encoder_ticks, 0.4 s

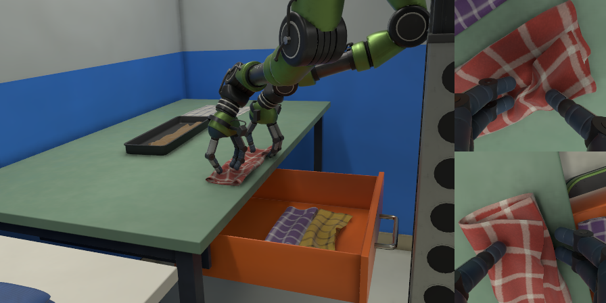R joints -7 -21 95 -24 -35 -146, 380 -216 819, 6 -2 -100, -97 22 -6, 52, tips 0 -35 146, 12 34 146, -12 34 146. L joints -44 8 70 -37 -85 -72, 416 -21 827, 0 -5 -100, 55 84 -4, 32, tips 0 25 146, 12 -24 146, -12 -25 146. Torso joints 789. Base. Camera -48 1023 1204, 39 -88 -28, -92 -39 -5
1974,1808,3132,1777,1652,389,52,0,-35,146,12,34,146,-12,34,146,1545,2135,2842,1625,1077,1223,32,0,25,146,12,-24,146,-12,-25,146,789,0,0,2048

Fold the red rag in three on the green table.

1973,1808,3131,1775,1653,391,52,0,-35,146,12,35,146,-12,32,146,1546,2150,2814,1634,1058,1269,32,0,25,146,12,-24,147,-12,-24,146,789,0,0,2048
